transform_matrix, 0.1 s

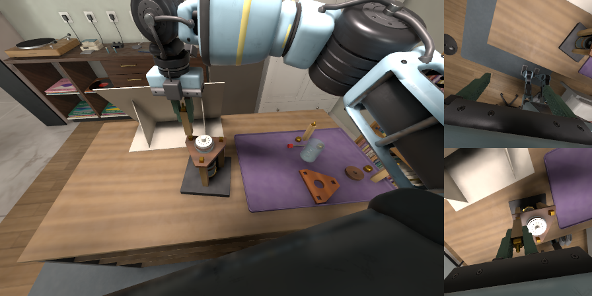R 537 -9 250, 0 0 -100, -32 -95 0, 19. L 329 300 383, 0 0 -100, 0 -100 0, 110. Base. Camera 197 -20 502, 62 -17 -76, -26 -97 0
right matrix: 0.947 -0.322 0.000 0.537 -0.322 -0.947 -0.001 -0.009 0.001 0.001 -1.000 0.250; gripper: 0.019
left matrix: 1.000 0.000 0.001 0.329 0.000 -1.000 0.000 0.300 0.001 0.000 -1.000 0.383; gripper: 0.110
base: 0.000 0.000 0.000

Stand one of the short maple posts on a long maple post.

right matrix: 0.947 -0.322 0.000 0.538 -0.322 -0.947 -0.001 -0.010 0.000 0.001 -1.000 0.241; gripper: 0.000
